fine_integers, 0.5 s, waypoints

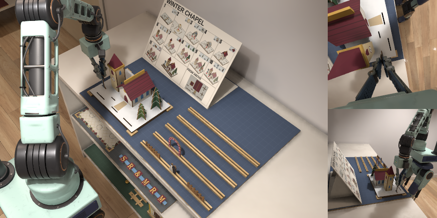R 430 386 926, 0 0 -100, -100 0 0, 9. Base. Camera -45 -543 1914, 42 48 -77, 75 -66 0
43043,38577,92610,22189,-22228,37,894,0,0,0

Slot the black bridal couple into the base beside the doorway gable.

43146,38546,94128,22187,-22228,40,1300,-13,10,-1
